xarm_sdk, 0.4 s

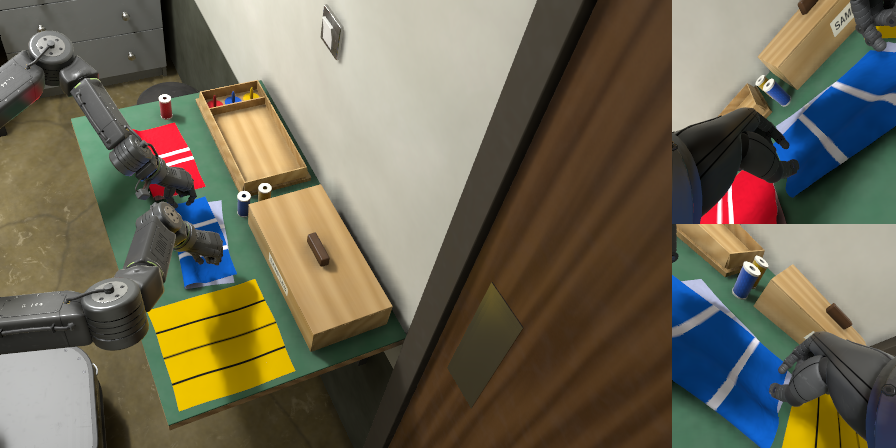R 556 7 46, 0 0 -100, 100 8 0, 7, tips 13 25 104, 13 54 105, 5 36 62, -8 33 55, -18 33 50. L 522 183 43, 0 0 -100, -100 -7 0, 9, tips 13 -25 104, 13 -56 105, 6 -36 62, -9 -34 55, -18 -32 50. Base. Camera 455 -907 1335, 25 58 -78, 96 -27 11
right.set_servo_cartesian([556.3, 7.4, 45.9, -179.7, 0.1, 94.8])
right.set_gripper_position(77)
right.move_thumb(12.6, 25.4, 104.0)
right.move_index(13.1, 54.1, 104.6)
right.move_middle(5.2, 36.5, 62.0)
right.move_ring(-8.4, 33.4, 55.2)
right.move_little(-17.7, 32.7, 49.7)
left.set_servo_cartesian([522.4, 182.8, 43.5, 180.0, 0.2, -85.9])
left.set_gripper_position(90)
left.move_thumb(12.9, -24.7, 104.0)
left.move_index(13.0, -55.5, 104.9)
left.move_middle(5.5, -36.3, 61.9)
left.move_ring(-8.6, -33.7, 55.1)
left.move_little(-18.2, -32.5, 49.7)
base.move(0.0, 0.0, 0.0)

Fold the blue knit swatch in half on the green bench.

right.set_servo_cartesian([584.3, 12.1, 14.7, -180.3, -0.1, 92.4])
right.set_gripper_position(80)
right.move_thumb(12.7, 24.4, 104.0)
right.move_index(13.1, 55.1, 105.2)
right.move_middle(5.0, 36.5, 62.5)
right.move_ring(-8.2, 33.6, 55.6)
right.move_little(-17.6, 33.0, 50.1)
left.set_servo_cartesian([540.7, 186.0, 15.4, 180.2, -0.1, -87.9])
left.set_gripper_position(74)
left.move_thumb(12.9, -27.9, 103.1)
left.move_index(13.5, -52.6, 104.3)
left.move_middle(5.5, -36.4, 62.1)
left.move_ring(-8.1, -33.8, 55.0)
left.move_little(-17.4, -33.2, 49.4)
